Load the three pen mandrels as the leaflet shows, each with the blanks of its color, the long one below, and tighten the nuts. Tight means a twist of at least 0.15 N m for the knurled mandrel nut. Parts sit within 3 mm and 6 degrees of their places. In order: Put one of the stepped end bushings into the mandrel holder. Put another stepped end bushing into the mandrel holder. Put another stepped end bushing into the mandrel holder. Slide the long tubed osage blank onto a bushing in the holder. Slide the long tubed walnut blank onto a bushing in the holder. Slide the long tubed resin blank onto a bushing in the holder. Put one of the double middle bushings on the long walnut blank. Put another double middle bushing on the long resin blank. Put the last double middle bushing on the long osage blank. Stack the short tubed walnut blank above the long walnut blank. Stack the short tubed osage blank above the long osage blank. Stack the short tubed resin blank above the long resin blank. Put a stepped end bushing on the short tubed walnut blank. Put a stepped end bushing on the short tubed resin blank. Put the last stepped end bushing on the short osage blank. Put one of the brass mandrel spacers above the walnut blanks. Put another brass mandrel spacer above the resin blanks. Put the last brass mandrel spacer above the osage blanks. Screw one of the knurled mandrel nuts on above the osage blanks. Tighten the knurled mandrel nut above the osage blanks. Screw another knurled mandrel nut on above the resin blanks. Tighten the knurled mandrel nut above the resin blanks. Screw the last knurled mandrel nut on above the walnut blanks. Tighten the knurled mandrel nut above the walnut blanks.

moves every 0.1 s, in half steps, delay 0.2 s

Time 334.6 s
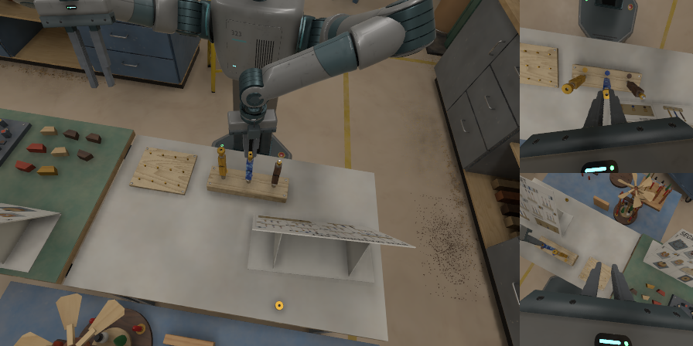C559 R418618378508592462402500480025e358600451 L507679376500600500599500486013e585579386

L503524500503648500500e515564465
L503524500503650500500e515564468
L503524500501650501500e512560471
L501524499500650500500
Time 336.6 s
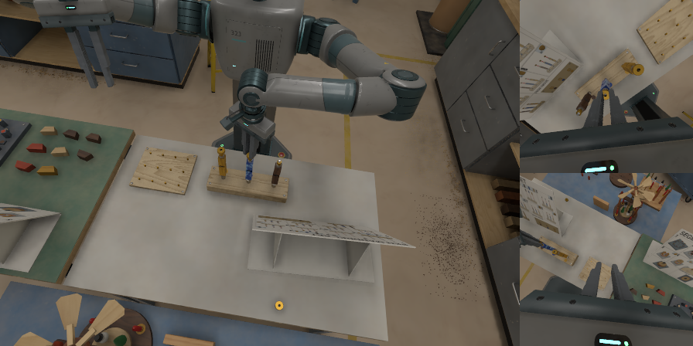C559 R418618378508592462402500480025e358600451 L507679376500600500436500577014e592610373

L503524500500552500500
L504524499500532500500
L506524500500516500500
hold
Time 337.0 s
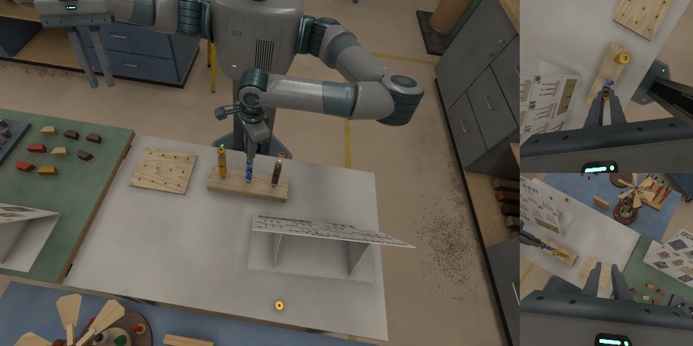C559 R418618378508592462402500480025e358600451 L507679376500600500463500593014e592613373

hold
hold
L506516500
L506508500
L506500500
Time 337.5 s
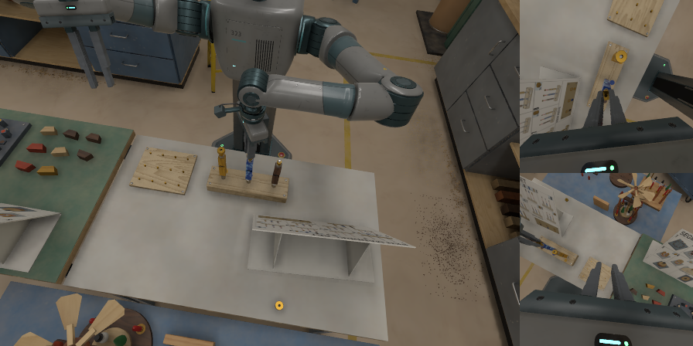C559 R418618378508592462402500480025e358600451 L507679376500600500465500594014e592613373

L506494500e500490503
L506492500e500490503
hold
hold
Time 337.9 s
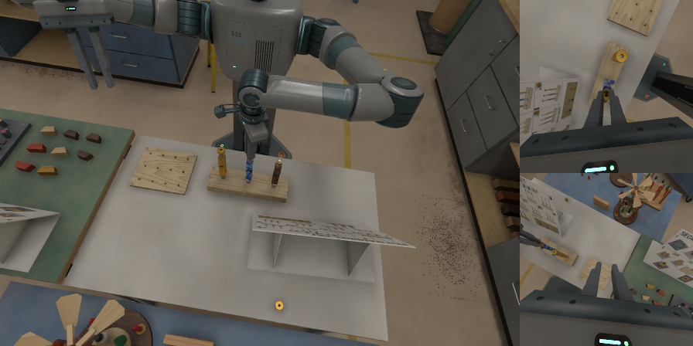C559 R418619378508592462402500480025e358600451 L507679376500600500466500594014e592612373

hold
hold
L501498501
hold
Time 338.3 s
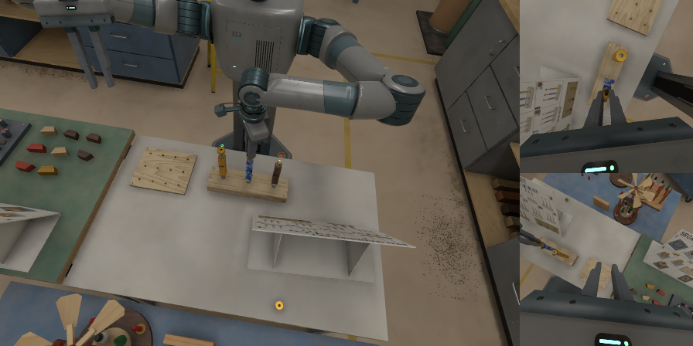C559 R418618378508592462402500480025e358600451 L507678376500600500466500594014e592611373

L503498503500500500525
hold
hold
L501500501
L501496501
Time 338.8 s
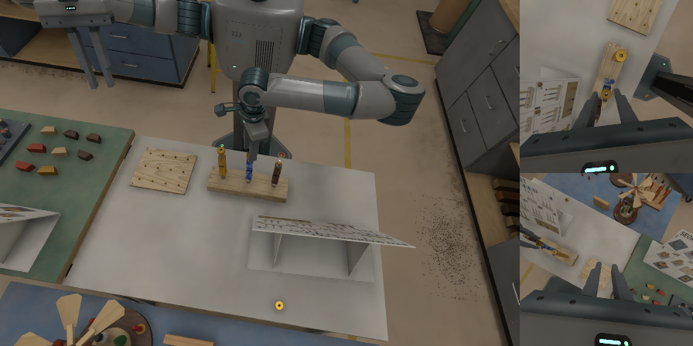C559 R418619378508592462402500480025e358600451 L507678376500600500466500594039e592611373

L501480501500496500500
L501462501500486500500
L501460501500460500500
L503470503500430500500
L504482502500408500500e501468510
L504486502500398500500e502466511
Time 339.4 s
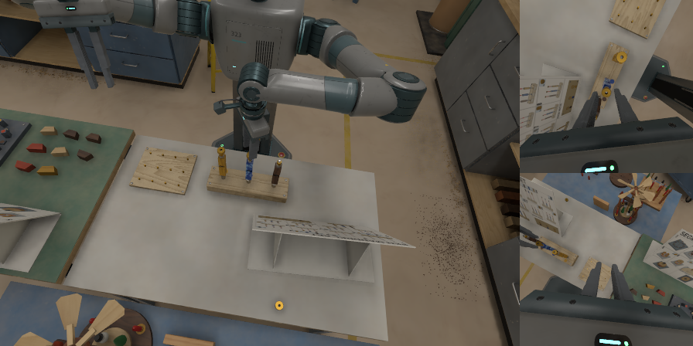C559 R418619378508592462402500480025e358600451 L507673376500600500451500587039e592607374

L504486502500394500500e501464513
L503486503500394500500e501466513
L503488503500394500500e498466513
L501488501499394501500
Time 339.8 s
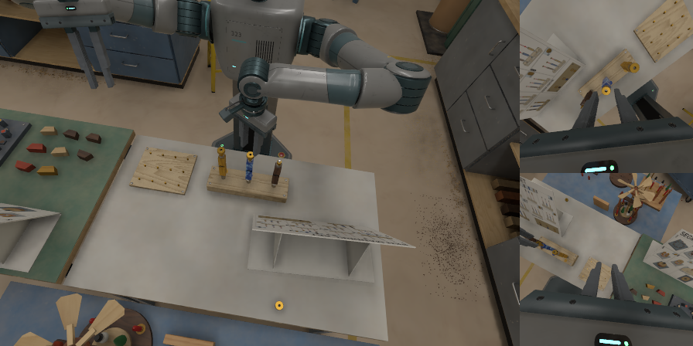C559 R418619378508592462402500480025e358600451 L507671376500600500415500553039e592601376

L503488500499394501500
L503488500500392500500
L503486503500392500500e496462517
L503486503500392500500e495460518
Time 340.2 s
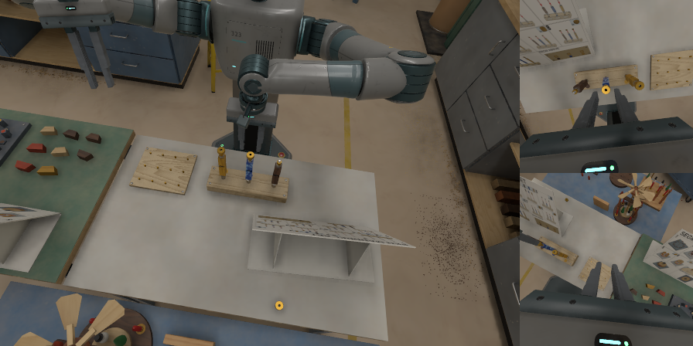C559 R418619378508592462402500480025e358600451 L507669376500600500400500490039e592596378

L501486501500394500500e496458520
L503488503500394500500
L503488500500398500500
L504488502499404501500
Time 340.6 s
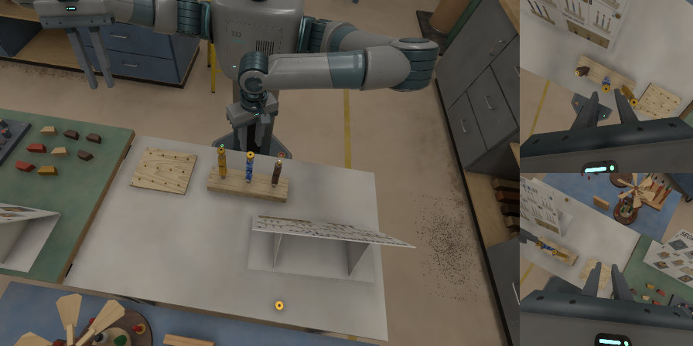C559 R418619378508592462402500480025e358600451 L507667376500600500418500442039e591589382

L501490501499420501500
L503492503499438501500e495476512
L503496503500462500500
hold
